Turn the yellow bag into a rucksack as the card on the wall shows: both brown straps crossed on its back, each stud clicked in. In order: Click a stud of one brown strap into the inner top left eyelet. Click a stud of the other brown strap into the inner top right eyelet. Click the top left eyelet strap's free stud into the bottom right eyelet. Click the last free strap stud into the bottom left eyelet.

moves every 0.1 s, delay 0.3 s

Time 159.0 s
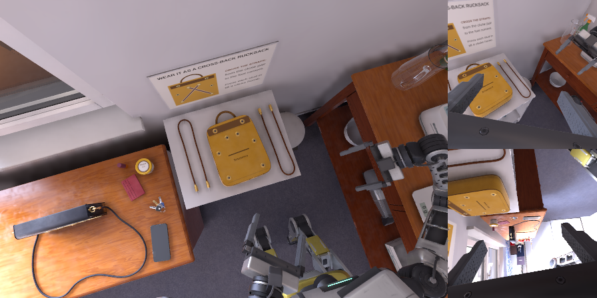C581 R601692260426563476538510408110e687700237 L535652225534554577590504458110e464668167

hold
R500497500 L500497500
R500490500e500491500 L500490500e500491500
R500482500e500482500 L500482500e500482500
R500476500e500477500 L500477500e500477501
R500475500e499477501 L500475500e501476502
R500477500e499478501 L500476500e501477501
R500482500e501481499 L500482500e500481499
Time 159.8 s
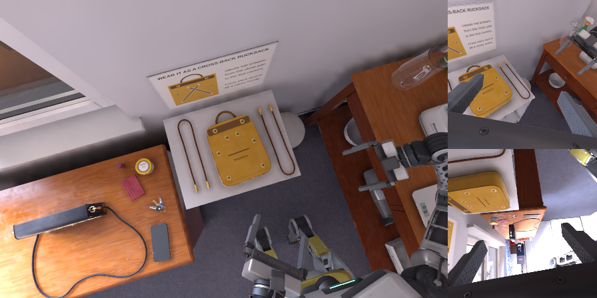C581 R601686260426563476538510408110e687696238 L535646225534554577590504458110e464664167

R500490500e502486498 L500490500e498487497
hold
hold
hold
hold
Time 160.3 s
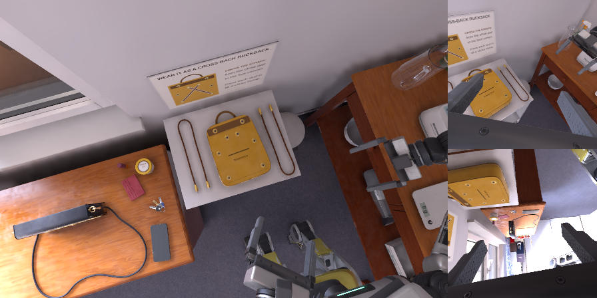C581 R601677260427563476538509408110e687685238 L535636225534554577590504457110e464653167

hold
B505500500
B518500500
B534500500
B545500500
B549500500
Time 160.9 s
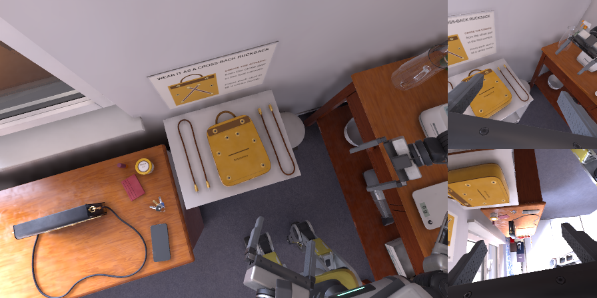C581 R601677261426563476538510408110e687685238 L535636226534554577590504458110e464653167

B544500500
B531500500
B513500500
hold
hold
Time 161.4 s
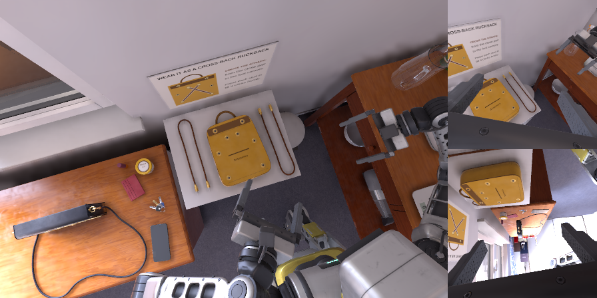C581 R595677283427563476538509408110e681685259 L529637248534554577590504458110e458653189

hold
hold
hold
hold
hold
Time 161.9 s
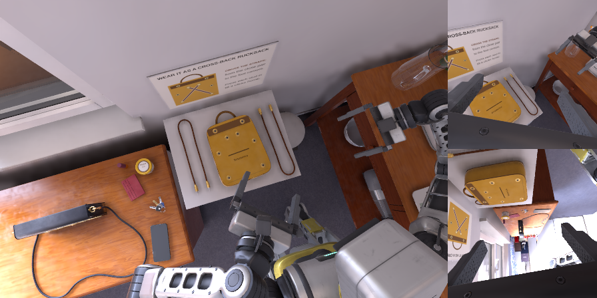C581 R594677285426563476538510408110e680685262 L528637250534554577590504457110e457653192

R500500500
hold
R500501500500500500496 L500501500500500500497
R496505503501499497500 L497506501498499501500
R492510507502498494492 L493514502495497502493
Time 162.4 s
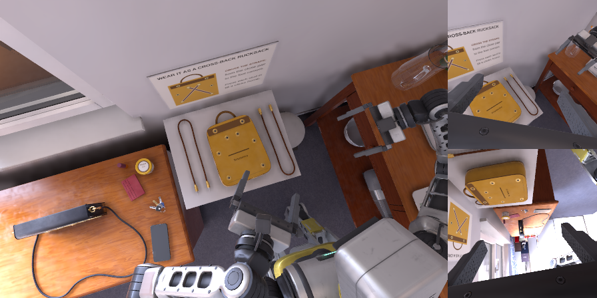C581 R594677285427563476538510408110e680685262 L528637250534554577590504458110e457653192

R487517511504497491500 L489523503491495503500
R484523514505496487491 L486530503488494504493
R481527516506494485500 L484536504486493505500
R479529518507493484492 L482539504485492505492
R479530518508493484500 L482540504484492505500
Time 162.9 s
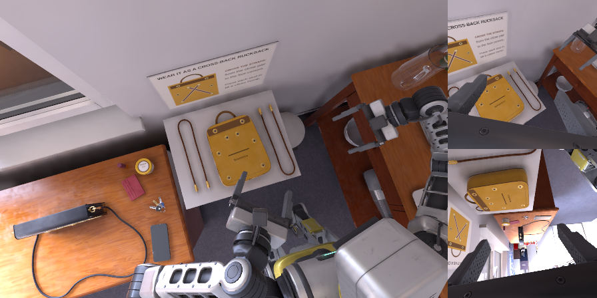C581 R591681288433570476541509409099e675685266 L525642251529561574592504461101e456654191

R479529518509492485492 L482541504484492504493
R480528517509491486500 L482541505484492504500
R480528517509491486492 L481540505484492504492
R481527516509490487500 L481540505484492503500
R482526516510489488493 L482540504484492502492
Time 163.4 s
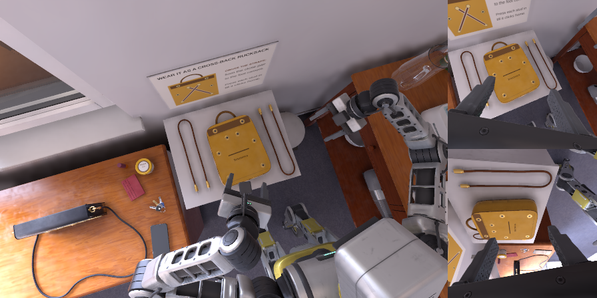C581 R580697297459589479555507417074e657682275 L516663253514581557596502473079e456658192

R482525515510489489500 L482540504484492502500e500509504
R483523515510488490494 L482540505484492502493e501508506
R484523514510487491500 L481540505484492501500
R484522513510487491494 L482540504484492501492
R484522513511486492500 L482540504484492500500
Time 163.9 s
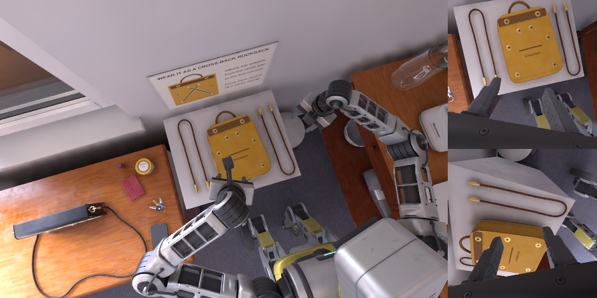C581 R570711306484598490572504431059e639680279 L506685256503595531599501488063e456663195

R485521513511485493494 L481540505484492500493
R486521512511485494500 L481540505484492499500
R486520512511486495491 L482540504484492499492
R487520511510485496500 L482540504485492499500
R487519511510485496500 L482540504485492498500
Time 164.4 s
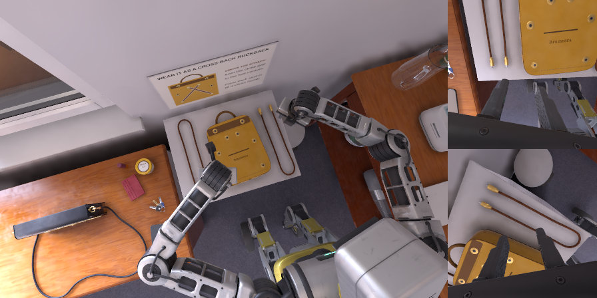C581 R561724313501600507588503452041e625679279 L496707258500600500600500503041e457670200

R487518511511485497500 L482540505485492497500
R487518511511484498500 L482540504485492497500
R488518510510484498500 L485540502485492497500
R489518510510484499500 L489541500485492497500
R491519509510484500500 L494539497486493497500
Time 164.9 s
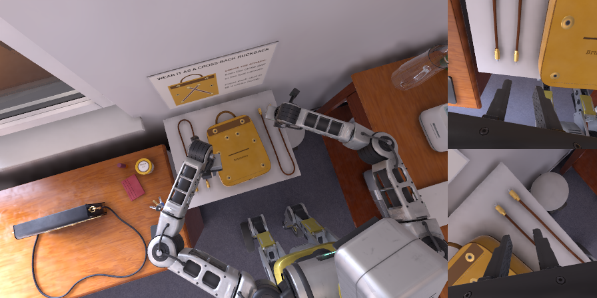C581 R554734320504596528598502479032e619681277 L486729261506596471598499518033e461678208

R493520508510484501500 L498536495487494497500
R495521507510484501500 L500528494490495497500
R497521507510484502500 L501521495493496498500
R498520506509485502500 L501511498497497499500
R499519505508486502500 L501504500499499500500
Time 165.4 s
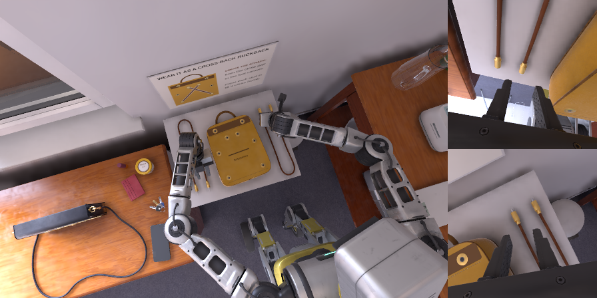C581 R548745325495589545600501510032e619686276 L481751260518583447595500532033e470688219

R499515504507489502500 L500500500
R499511502505492502500
R499506501503496501500
hold
hold
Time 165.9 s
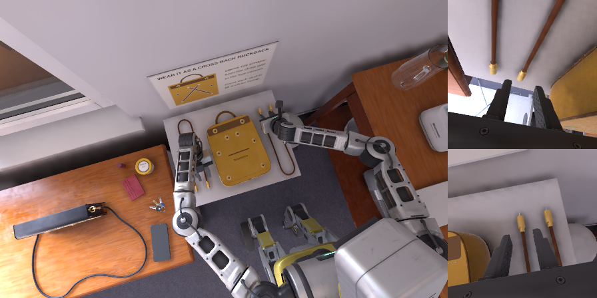C581 R547755328478580556593500536032e625692276 L481756259522579442593500536033e474692222

hold
L501504497
L502509494
L504514490
L505516488
L504516488
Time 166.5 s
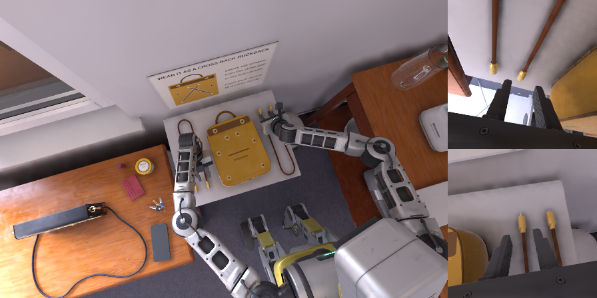C581 R547757328476579557592500539032e626693276 L481757258522579443593500536033e473692221

L503513491
L502509494
L501506497
hold
L501501499
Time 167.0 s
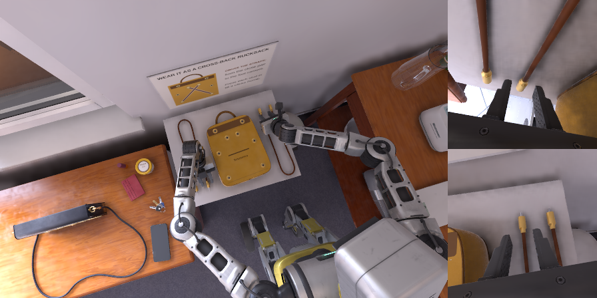C581 R547756328476579557592500539032e626692276 L484765253522579443593500535033e472695217

L500500500500500499467
L500500500
hold
hold
L500499500501500501500
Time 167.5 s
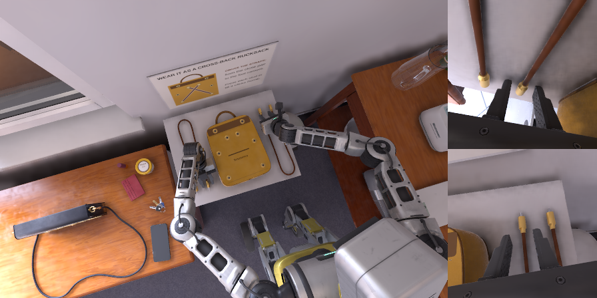C581 R547756328476579557592500539032e626692276 L484766252522579443593500536033e472696216

L499493501503501501500
L499485503506502502500
L499477504510504503500
L499471505513505504500
L500469508515505505500
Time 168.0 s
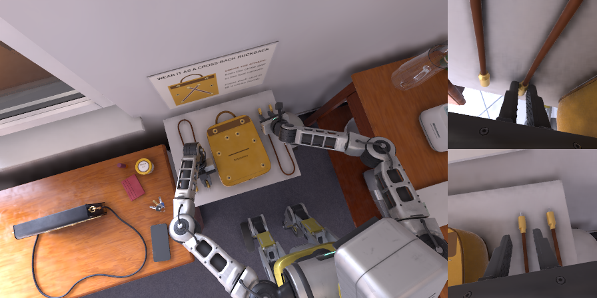C581 R547756328476579557592500539032e626692276 L484765252521580444594500535013e470695215

L502469511516505505500e486479484
L504472514517506504500
L506475515517506503500
L508477517518506503500
L509478518518506504500
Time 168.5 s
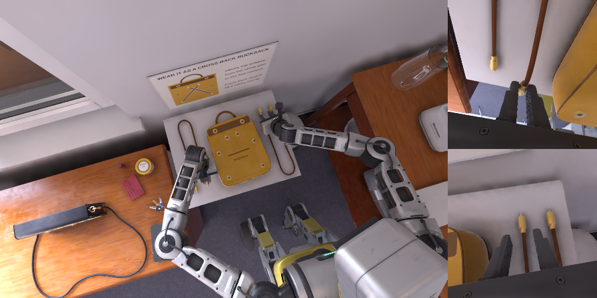C581 R547756328476579557592500539032e626692276 L484750256510593464596500527013e462685206

L509479519518506503500
L509481519517506502500
L510484519517506502500
L511488521518506502500
L511494523518506501500
